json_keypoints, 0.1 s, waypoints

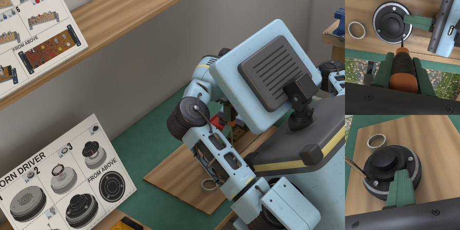R 488 -89 68, -1 84 -54, 100 1 1, 0. L 438 -82 212, 1 1 -100, -6 -100 -1, 29. Base. Camera -456 1145 1360, 55 -58 -60, -76 -64 -7
{"right": {"points": [488.8, -190.3, 132.0, 478.2, -89.2, 67.6, 498.2, -89.0, 67.7]}, "left": {"points": [436.8, -83.2, 331.8, 436.1, -105.9, 211.5, 439.0, -57.2, 212.2]}, "base": [0.0, 0.0, 0.000]}

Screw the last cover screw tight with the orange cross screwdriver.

{"right": {"points": [489.5, -189.2, 127.1, 478.1, -89.2, 60.9, 498.1, -89.0, 60.9]}, "left": {"points": [444.9, -86.3, 330.5, 450.0, -93.3, 210.4, 439.6, -76.3, 210.6]}, "base": [-0.3, 0.4, 0.000]}
